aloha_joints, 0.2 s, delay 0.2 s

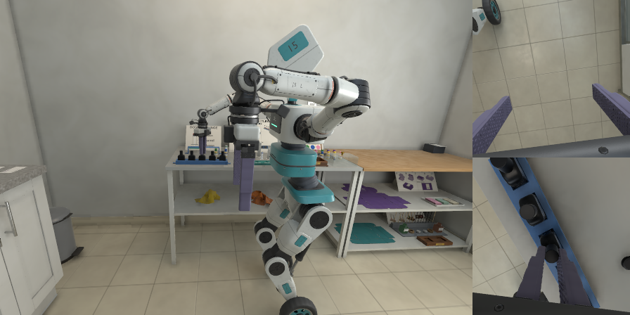R joints -55 141 27 80 -52 62 51, 525 -373 81, 0 0 -100, -58 -81 0, 19. L joints -12 115 10 72 114 -95 -12, 386 599 244, 0 0 -100, 0 100 0, 128. Torso joints 320. Base. Camera 454 1082 469, -11 -96 -28, -99 10 4
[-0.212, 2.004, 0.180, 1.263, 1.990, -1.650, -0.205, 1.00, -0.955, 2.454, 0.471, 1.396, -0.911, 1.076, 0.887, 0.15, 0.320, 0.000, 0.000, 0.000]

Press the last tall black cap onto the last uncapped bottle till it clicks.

[-0.221, 2.008, 0.184, 1.261, 1.993, -1.647, -0.204, 1.00, -0.977, 2.461, 0.464, 1.389, -0.907, 1.051, 0.973, 0.00, 0.321, 0.000, 0.000, 0.000]
